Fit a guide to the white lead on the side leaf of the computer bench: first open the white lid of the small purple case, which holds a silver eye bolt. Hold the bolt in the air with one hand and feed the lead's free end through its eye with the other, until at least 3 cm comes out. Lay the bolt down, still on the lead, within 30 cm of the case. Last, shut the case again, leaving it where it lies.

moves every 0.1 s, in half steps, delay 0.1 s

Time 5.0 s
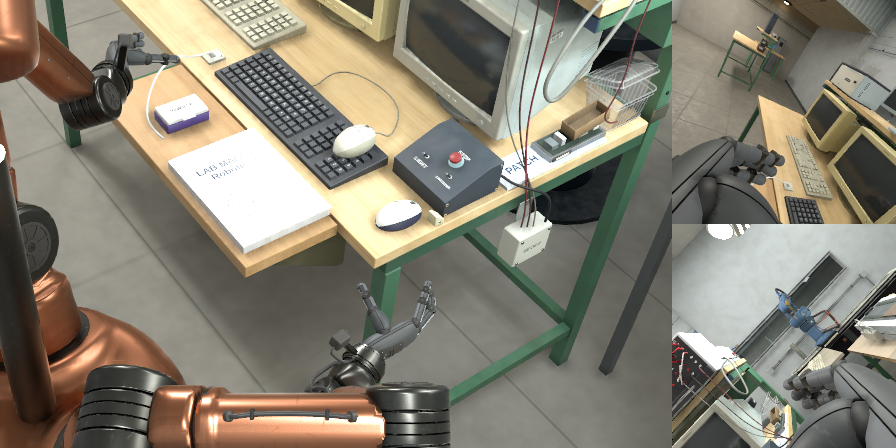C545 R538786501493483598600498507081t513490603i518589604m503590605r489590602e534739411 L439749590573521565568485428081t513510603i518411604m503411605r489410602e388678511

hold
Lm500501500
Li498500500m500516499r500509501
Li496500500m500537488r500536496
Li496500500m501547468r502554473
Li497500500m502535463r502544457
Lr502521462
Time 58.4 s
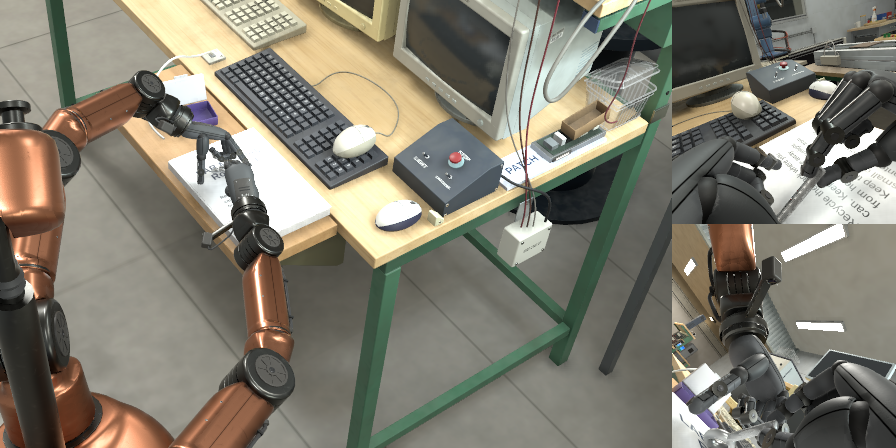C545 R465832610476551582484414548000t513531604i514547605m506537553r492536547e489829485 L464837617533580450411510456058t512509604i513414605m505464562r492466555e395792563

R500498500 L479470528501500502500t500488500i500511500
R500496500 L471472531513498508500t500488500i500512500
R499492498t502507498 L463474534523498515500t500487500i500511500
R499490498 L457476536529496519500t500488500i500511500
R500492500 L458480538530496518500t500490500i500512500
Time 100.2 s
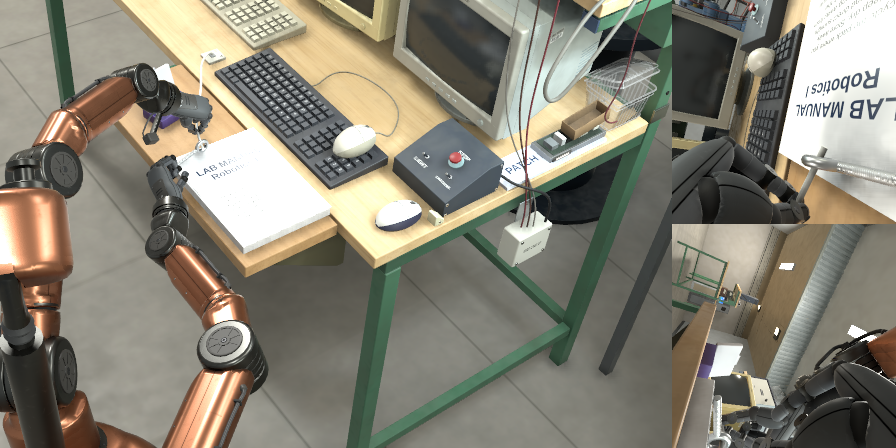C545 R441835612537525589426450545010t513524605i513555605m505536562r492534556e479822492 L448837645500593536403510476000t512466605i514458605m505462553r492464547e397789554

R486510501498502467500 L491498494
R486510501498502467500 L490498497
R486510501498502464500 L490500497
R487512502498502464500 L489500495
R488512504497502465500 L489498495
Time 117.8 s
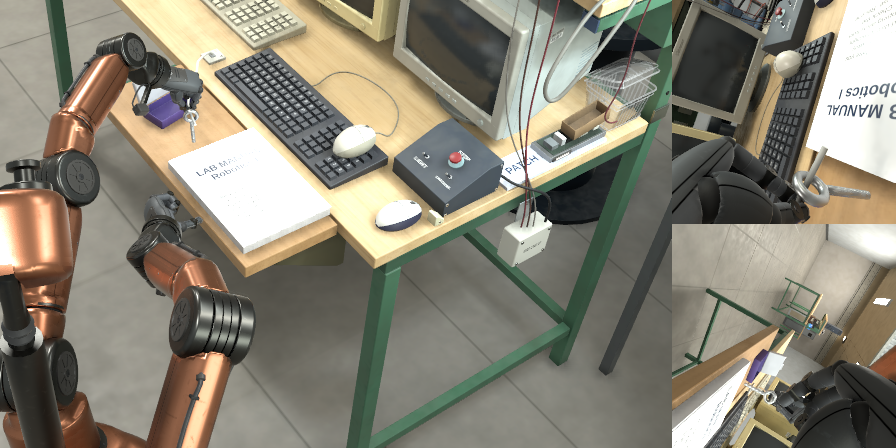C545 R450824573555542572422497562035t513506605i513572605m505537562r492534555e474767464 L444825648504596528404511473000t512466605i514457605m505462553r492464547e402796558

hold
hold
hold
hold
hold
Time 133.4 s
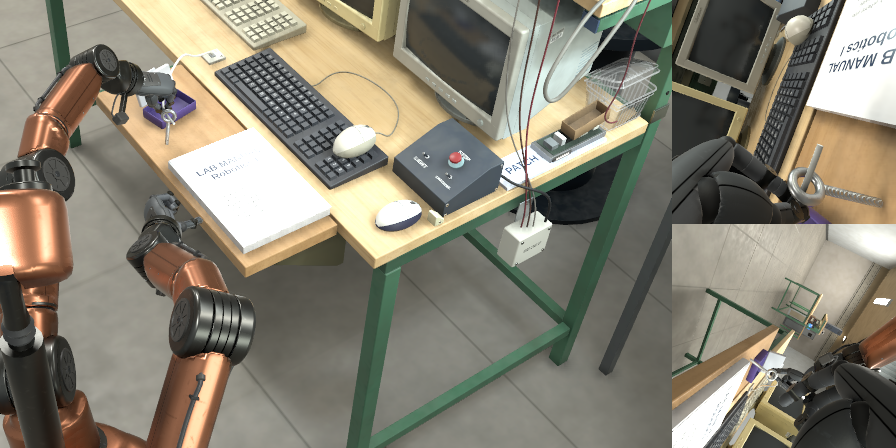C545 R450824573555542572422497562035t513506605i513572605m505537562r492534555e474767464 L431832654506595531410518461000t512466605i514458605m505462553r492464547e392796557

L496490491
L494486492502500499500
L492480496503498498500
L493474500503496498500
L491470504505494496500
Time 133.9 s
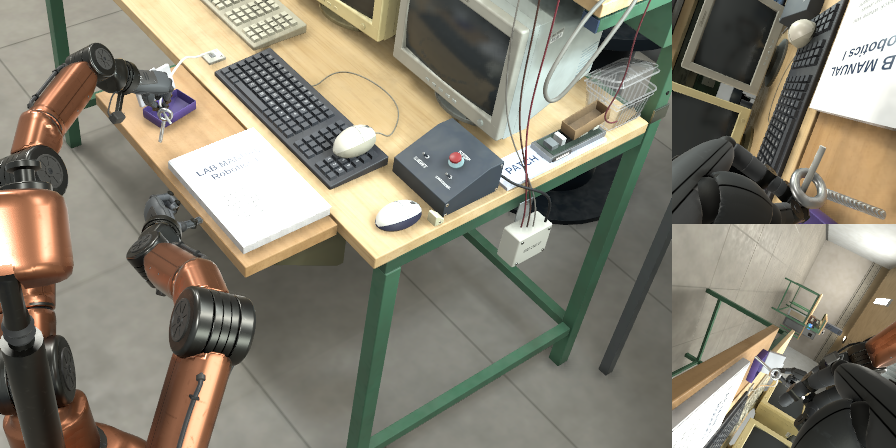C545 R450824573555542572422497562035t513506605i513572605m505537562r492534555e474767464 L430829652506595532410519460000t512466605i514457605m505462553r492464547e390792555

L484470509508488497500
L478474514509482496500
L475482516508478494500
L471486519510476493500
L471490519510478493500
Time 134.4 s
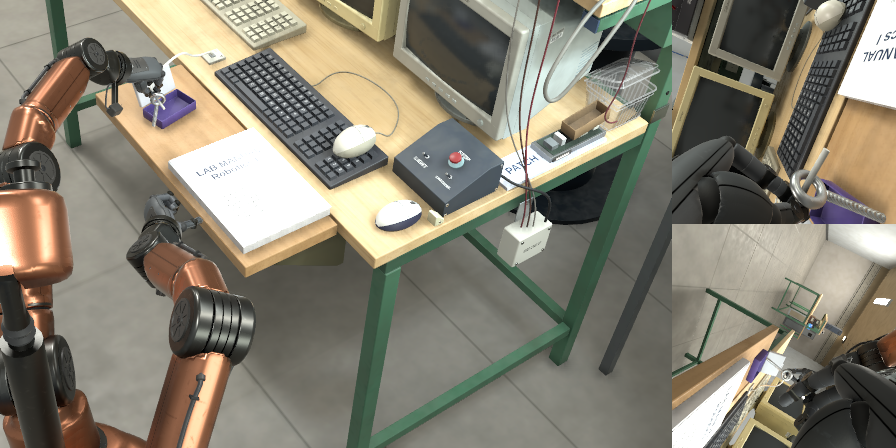C545 R450824573555542572422497562035t513506605i513572605m505537562r492534555e474767464 L425822656505592539417526450000t512466605i514458605m505462553r492464547e388788553

L471492519508482494500
L470496520509482496500
L468500521509482496500
L469500518509484496500
L469502518509486496500
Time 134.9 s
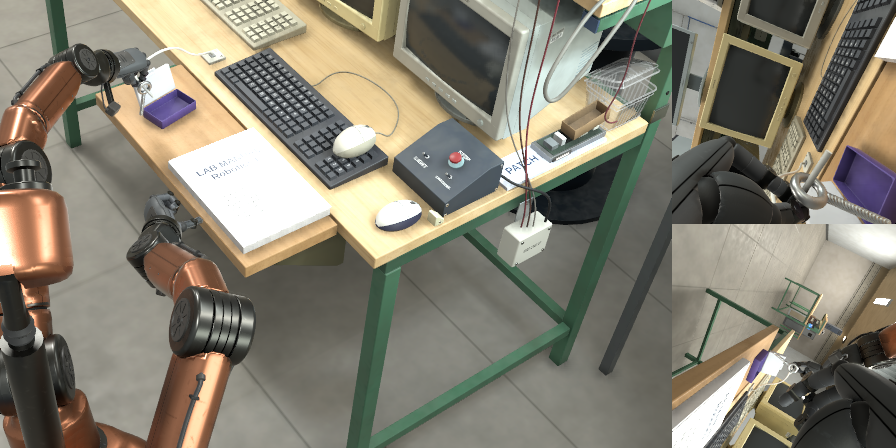C545 R450824573555542572422497562035t513506605i513572605m505537562r492534555e474767464 L418821661503589546428534439000t512466605i514458605m505462553r492464547e385786551

L472506516508486494500
L477512512506486495500
L483516507506490498500
L490518503504494499500
L494516499
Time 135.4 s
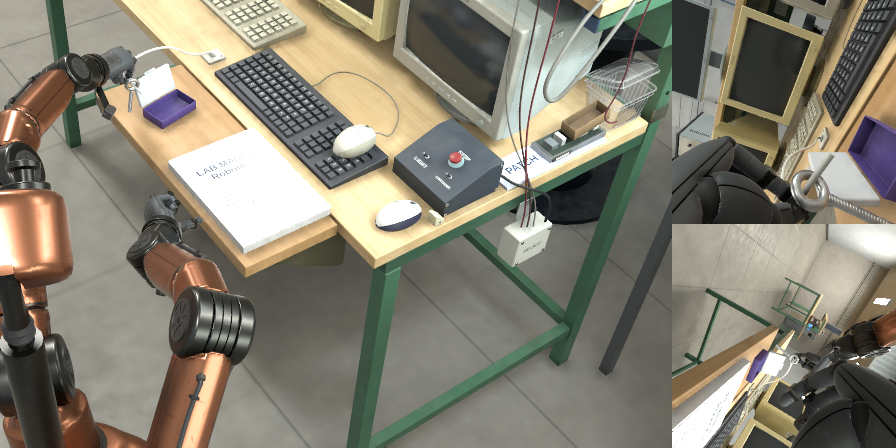C545 R450824573555542572422497562035t513506605i513572605m505537562r492534555e474767464 L410824666500585553439542433000t512466605i514458605m505462553r492464547e382787551

L497514500500498500500
L499508498
L499504498
hold
L500500500
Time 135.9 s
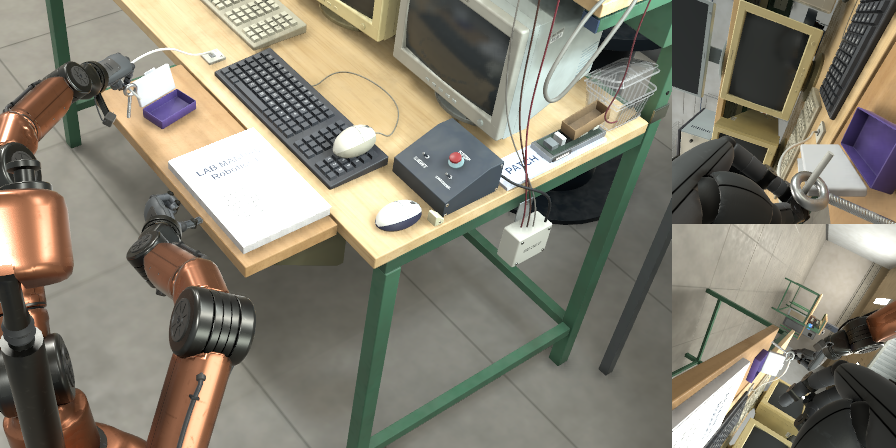C545 R450824573555542572422497562035t513506605i513572605m505537562r492534555e474767464 L409827666499585553440542432000t512466605i514458605m505462553r492464547e381788551

hold
hold
hold
hold
L500496497
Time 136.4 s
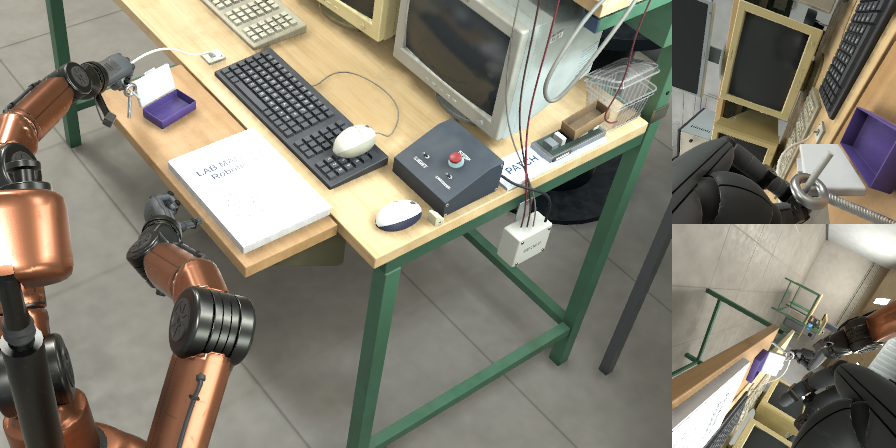C545 R450824573555542572422497562035t513506605i513572605m505537562r492534555e474767464 L409827666499585553440542432000t512466605i514458605m505462553r492464547e381788551

hold
hold
hold
hold
hold
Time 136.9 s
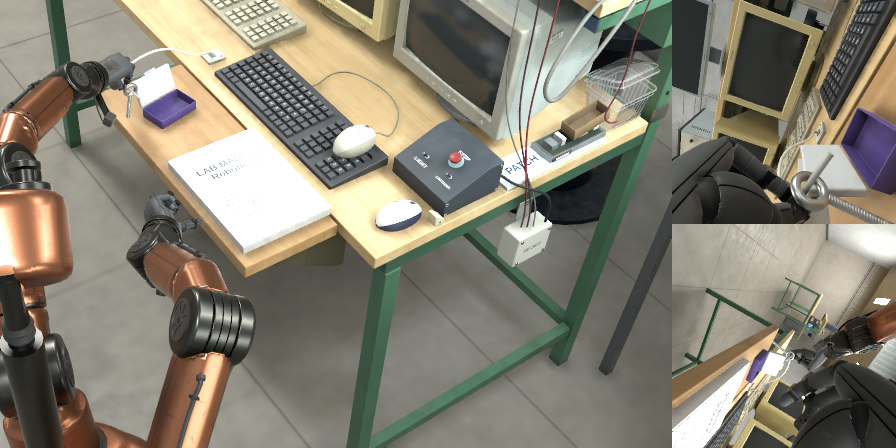C545 R450824573555542572422497562035t513506605i513572605m505537562r492534555e474767464 L409827666499585553440542432000t512466605i514458605m505462553r492464547e381788551

hold
hold
hold
hold
hold
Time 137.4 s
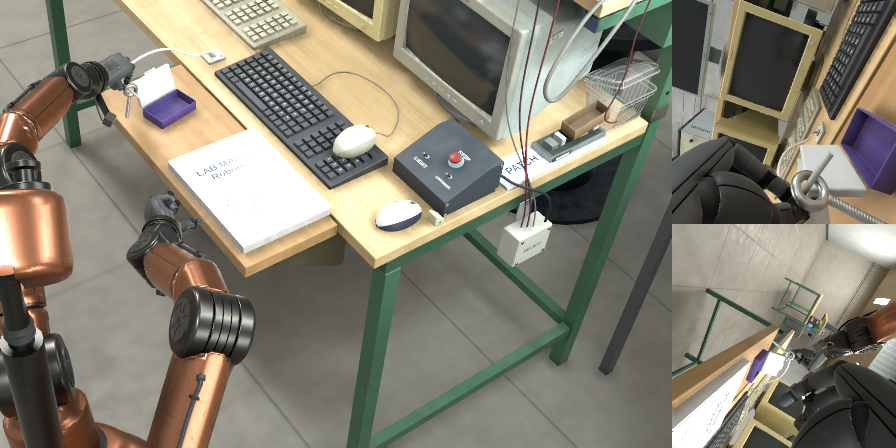C545 R450824573555542572422497562035t513506605i513572605m505537562r492534555e474767464 L409827666499585553440542432000t512466605i514458605m505462553r492464547e381788551

hold
hold
hold
hold
L500500500502498499500
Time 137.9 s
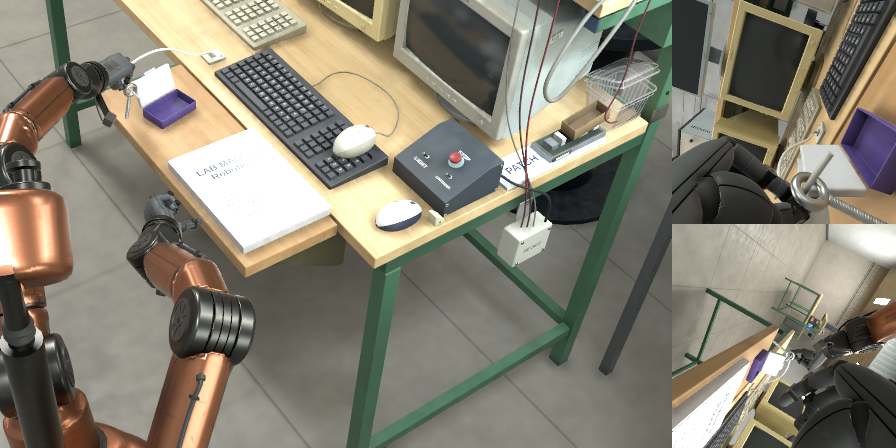C545 R450824573555542572422497562035t513506605i513572605m505537562r492534555e474767464 L409827666499585553440542432000t512466605i514458605m505462553r492464547e381788551

L497502500
L497506500499500498500
L497510500
L492514503499502496500
L485514506501502494500
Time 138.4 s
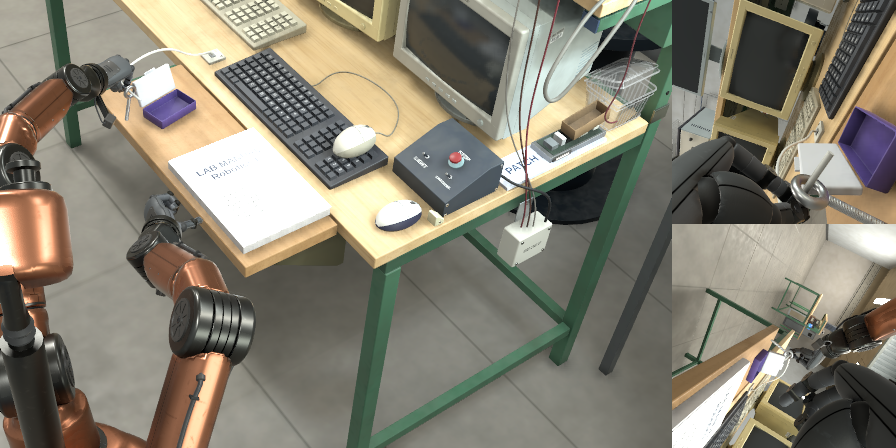C545 R450824573555542572422497562035t513506605i513572605m505537562r492534555e474767464 L409829666500585553441543432000t512466605i514458605m505462553r492464547e380789551

L482512509502504496500
L480506510503506498500
L479506508505508496500
L479506508505508496500
L477508509503506498500
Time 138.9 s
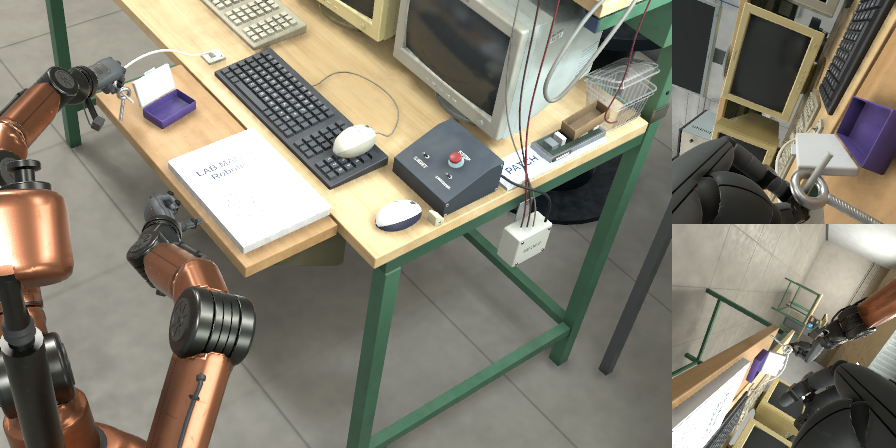C545 R450824573555542572422497562035t513506605i513572605m505537562r492534555e474767464 L405832668506583555439547436000t512466605i514458605m505462553r492464547e375796553

L479510508503506498500
L479512508505506496500
L479512508505506496500
L485512506503504498500
L488512504502502499500
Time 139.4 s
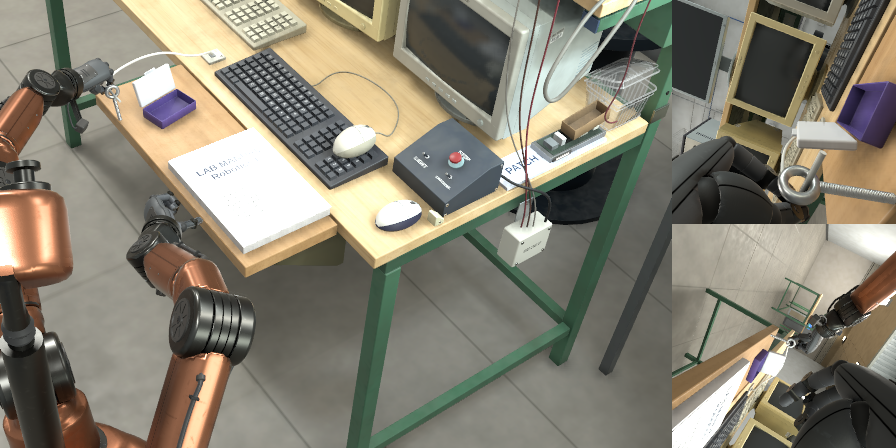C545 R450824573555542572422497562035t513506605i513572605m505537562r492534555e474767464 L399834671512581557437551442000t512466605i514458605m505462553r492464547e373805556

L492510503502502499500
L496506501
hold
hold
hold
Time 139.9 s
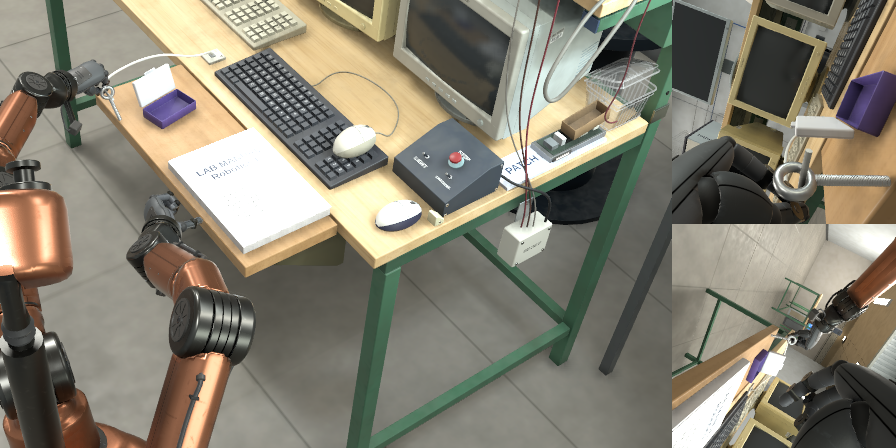C545 R450824573555542572422497562035t513506605i513572605m505537562r492534555e474767464 L397836672514580558436552443000t512466605i514458605m505462553r492464547e372808556

L501502502
L501500502
L500496500
L500492500
L502488499
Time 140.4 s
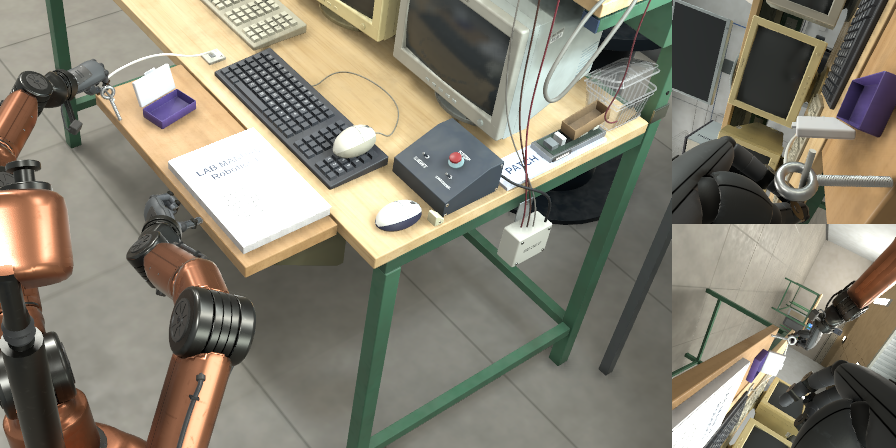C545 R450824573555542572422497562035t513506605i513572605m505537562r492534555e474767464 L397835672514580558436552443000t512466605i514458605m505462553r492464547e372808557

L502484499
L503480498
L508478494497498500500
L511480492496494501500
L516482491496492501500
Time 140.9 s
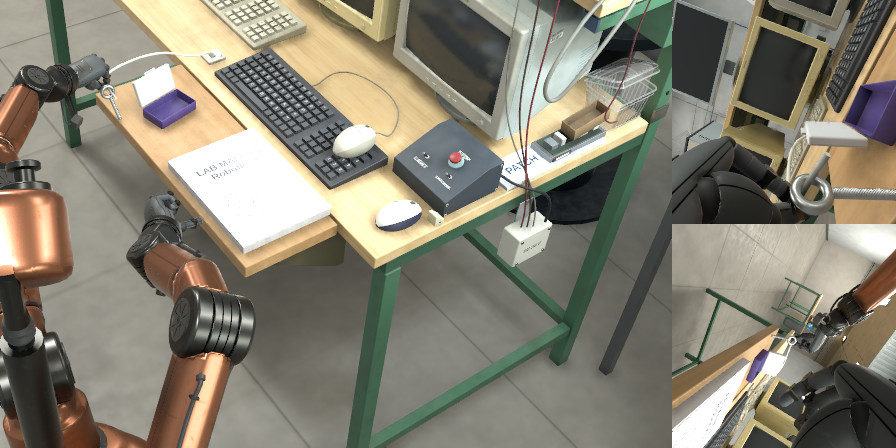C545 R450824573556542572422497562035t513506605i513572605m505537562r492534555e474767464 L398832672514581557436552443000t512466605i514458605m505462553r492464547e373805556

L516484491494492499500
L517488490494490499500
L520490490494488502500
L522492489494486502500
L523496488494486502500
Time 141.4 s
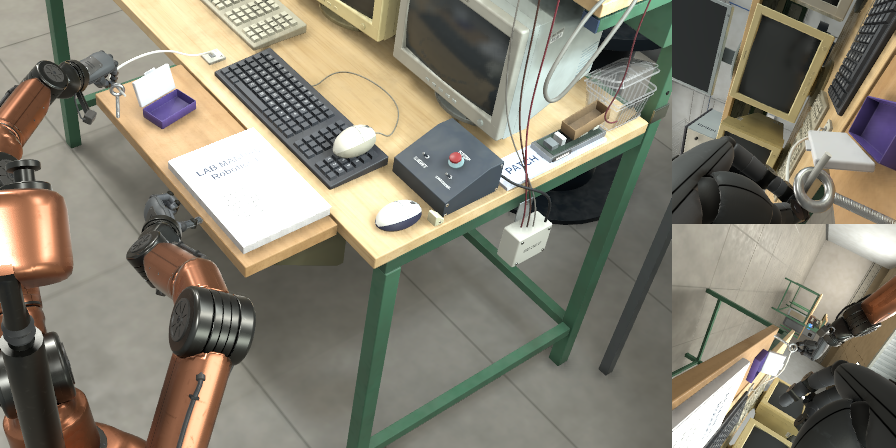C545 R450824573556542572422497562035t513506605i513572605m505537562r492534555e474767464 L403828669509584554441548435000t512466605i514458605m505462553r492464547e375796553

L522498489494486502500
L522498489496486501500
L520496490496486501500
L520498490494488502500
L520498490494488502500
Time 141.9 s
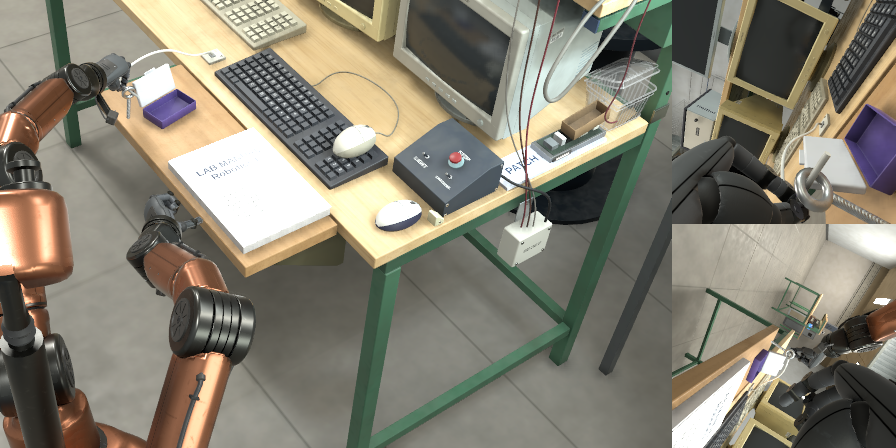C545 R450824573556542572422497562035t513506605i513572605m505537562r492534555e474767464 L408828666501587550450544425000t512466605i514458605m505462553r492464547e382786550

L514504492497490502500
L509510496498494501500
L503516498
L498516501500498500500
L494510502
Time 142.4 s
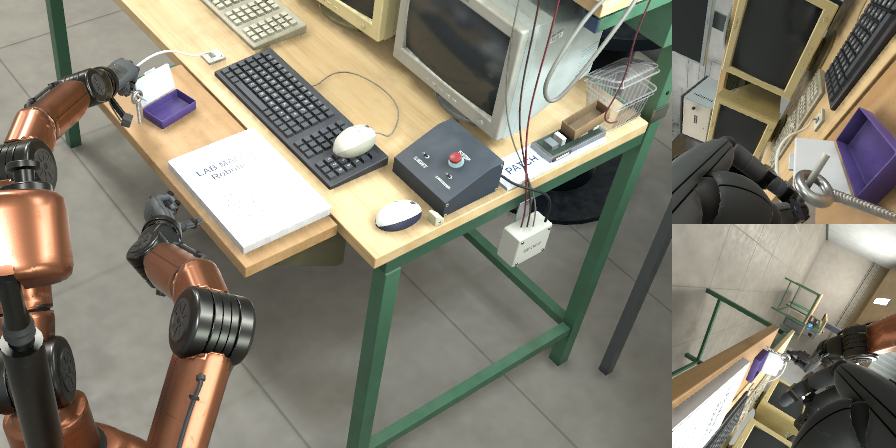C545 R450824573556542572422497562035t513506605i513572605m505537562r492534555e474767464 L412830664497588547455541421000t512466605i514458605m505462553r492464547e388783549

L494506502
L494504502
hold
hold
hold
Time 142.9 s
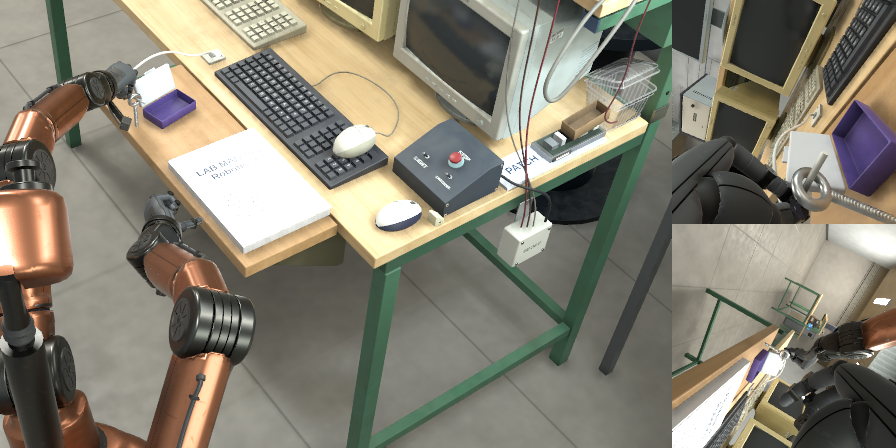C545 R450824573556542572422497562035t513506605i513572605m505537562r492534555e474767464 L410832665496588547455541420000t512466605i514458605m505462553r492464547e388784550

hold
L500496500
L499492498
L497490500
L496492501
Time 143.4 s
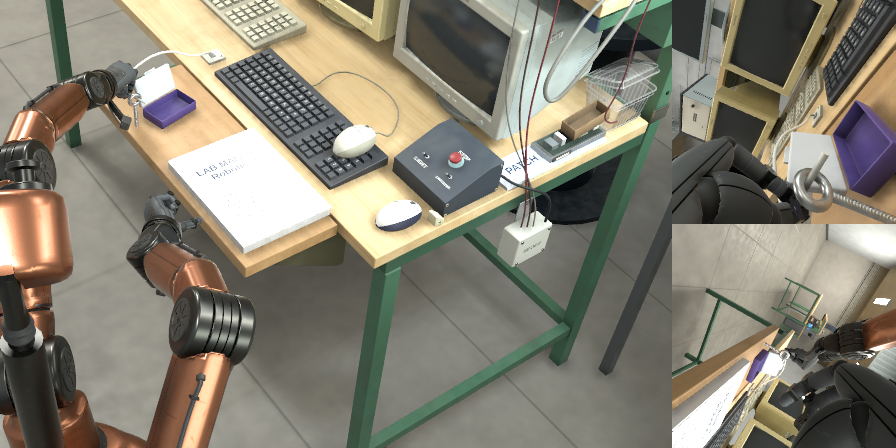C545 R450824573555542572422497562035t513506605i513572605m505537562r492534555e474767464 L410832665496588547455541420000t512466605i514458605m505462553r492464547e388784550

L494496502500502500500
L492500503500504500500
L491500504502504499500
L491500504
L490500503502502499500
